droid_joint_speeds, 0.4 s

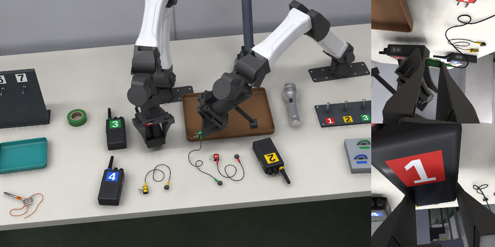R joints -19 -24 143 36 76 -26, 280 -354 44, 48 8 -87, -17 98 0, 58. L joints 56 41 65 34 60 -35, 329 -206 90, -10 -74 -66, 98 -19 6, 22. Camera 1565 -390 1406, -70 7 -72, 15 99 -5

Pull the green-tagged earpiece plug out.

[0.00, 0.08, 0.16, -0.24, -0.01, -0.01, 0.37, 0.00, 0.00, 0.00, 0.00, 0.00, 0.00, 0.84]
